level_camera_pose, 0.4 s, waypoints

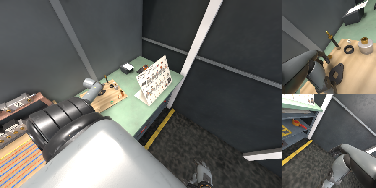R 308 710 -16, 0 100 1, 64 -1 77, 96, tips 17 -13 122, 29 106 123, 6 107 125, -18 107 121. L -397 687 592, 0 100 0, 33 0 -94, 38, tips 17 -9 115, 27 -83 116, 6 -44 75, -13 -41 66. Base. Head 40 52. Camera 1544, 0 78 62, 100 0 0
R577677246500600501564499577096t500500500i500500500m500500500r500500500 L401672398500600500533500406038t500500500i500500500m500500500r500500500 B500500500 E500500

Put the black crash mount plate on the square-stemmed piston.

L400683398500600500531500405039t500501500m500501500
